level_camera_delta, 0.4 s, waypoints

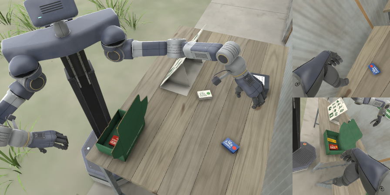R -471 839 462, 0 100 0, 90 0 44, 72, tips 15 3 124, 21 90 125, 4 90 125, -13 91 121, -28 92 108. L 356 751 591, 18 97 16, -65 0 76, 58, tips 15 -10 125, 21 -83 125, 4 -83 125, -12 -84 122, -27 -86 109. Base. Camera 1922, -7 76 64, 100 9 0

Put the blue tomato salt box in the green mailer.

R499500500500500500501t500500500i500500500m500500500r500500501l500500500 L499499501500500500501i500500500m500500500r500500500 B505511475
